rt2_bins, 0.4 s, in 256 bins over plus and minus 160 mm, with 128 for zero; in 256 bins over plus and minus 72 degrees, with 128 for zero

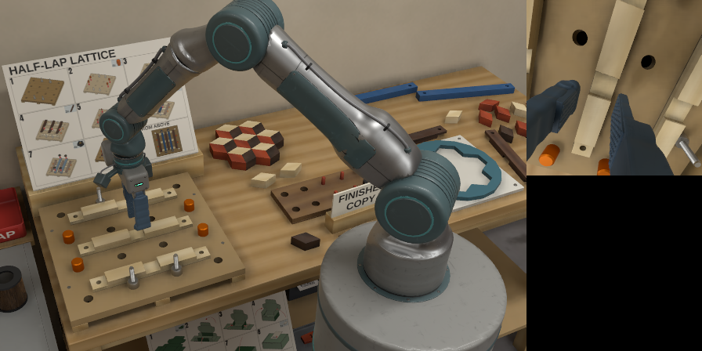R 497 397 92, 0 -1 -100, 100 4 0, 39. Base. Camera -657 631 1077, 72 -34 -60, -41 -91 2

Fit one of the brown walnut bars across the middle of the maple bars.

0 126 40 135 129 128 143 144 128 128 128
